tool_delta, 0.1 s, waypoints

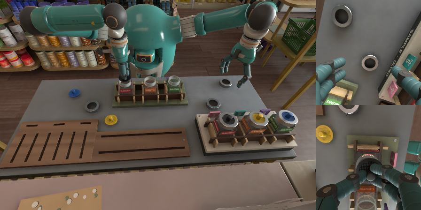R -122 454 531, -1 100 4, -17 -4 98, 4, tips 0 -10 144, 12 11 146, -12 11 146. L 321 441 523, -1 100 0, 41 0 -91, 77, tips 0 48 145, 12 -47 147, -12 -47 147. Base. Camera 595, 3 77 63, 100 -4 0

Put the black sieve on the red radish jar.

R501496506500499494496t500508497i500494498m500494498 L500499500500500500501t500501500i500499500m500499500 B500500500
